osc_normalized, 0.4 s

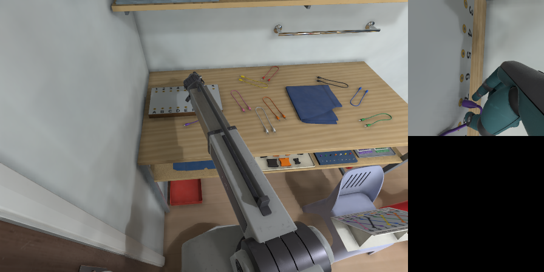R 923 120 887, 41 -56 -72, 81 59 1, 5, tips 12 32 122, 15 68 123, 6 36 82, -8 30 74, -18 31 66. Base. Head -5 53. Camera 28 166 1606, 60 -5 -80, -8 -100 0

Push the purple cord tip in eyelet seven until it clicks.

[0.011, -0.009, 0.012, 0.000, 0.000, 0.000, 1.00, 0.008, 0.053, -0.002, 0.000, -0.014, -0.001, -0.001, 0.005, 0.027, -0.004, 0.004, 0.020, -0.001, 0.006, 0.019, 0.000, 0.000, 0.000, 0.000, 0.000]
